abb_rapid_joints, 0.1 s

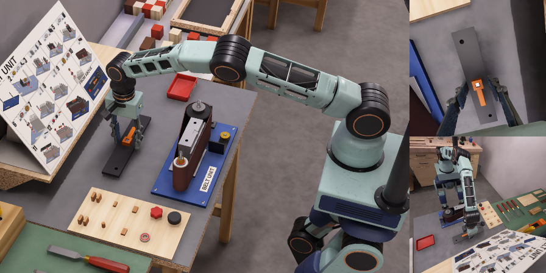R joints -10 68 -22 56 23 60 79, 687 -1 22, 0 0 -100, 100 0 0, 53. Torso joints 404. Base. Camera 96 1234 1400, 19 -68 -71, -95 -30 3
MoveAbsJ [-9.9,68.2,-21.8,55.8,23.3,59.8,78.9], vmax, fine, tool0;
g_MoveTo 52.9;
Set_torso [404.5];
Set_base [0.0,0.0,0.0];

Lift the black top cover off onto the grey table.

MoveAbsJ [-9.8,68.8,-21.6,55.7,23.4,59.2,78.8], vmax, fine, tool0;
g_MoveTo 39.8;
Set_base [-0.1,-0.1,0.0];
